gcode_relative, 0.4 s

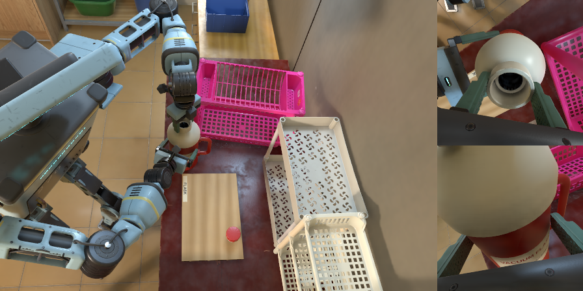R 308 325 132, -9 90 -42, 100 9 -2, 108. L 307 350 252, 0 0 -100, 30 95 0, 57. Base. Camera 627 -236 1211, -15 50 -85, 90 43 9

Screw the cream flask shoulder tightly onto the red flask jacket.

T1 G91 G1 X0.0 Y0.0 Z0.0 A0.0 B0.0 C0.0 S97.8
T2 G91 G1 X-0.5 Y0.4 Z-0.3 A-0.2 B0.1 C-19.2 S46.9
